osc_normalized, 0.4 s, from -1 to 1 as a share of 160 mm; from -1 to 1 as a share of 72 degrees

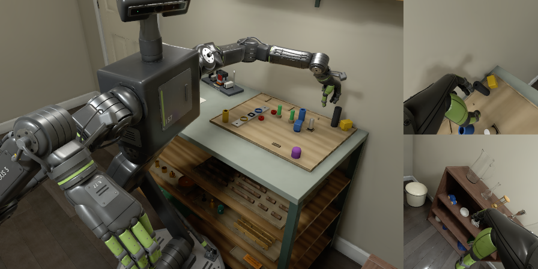R 315 -461 359, 0 0 -100, 100 0 0, 96, tips 15 -12 123, 21 106 124, 4 106 125, -13 107 122, -28 104 102. L 439 658 144, 0 -1 -100, -42 -91 1, 44, tips 15 -17 124, 23 -76 125, 6 -76 125, -10 -41 66, -22 -39 60. Base. Camera 605 -694 801, -43 71 -55, 86 51 -1

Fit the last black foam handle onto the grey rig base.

[0.007, 0.000, -0.002, 0.000, 0.000, 0.000, -1.00, 0.000, 0.000, 0.000, 0.000, 0.000, 0.000, 0.000, 0.000, 0.000, 0.000, 0.000, 0.000, 0.000, 0.000, 0.000, 0.230, 0.249, -0.062, -0.007, 0.010, 0.002, 0.07, 0.000, 0.000, 0.000, 0.000, 0.000, 0.000, 0.000, 0.000, 0.000, 0.000, 0.000, 0.000, 0.000, 0.000, 0.000, 0.000, 0.000, 0.000]
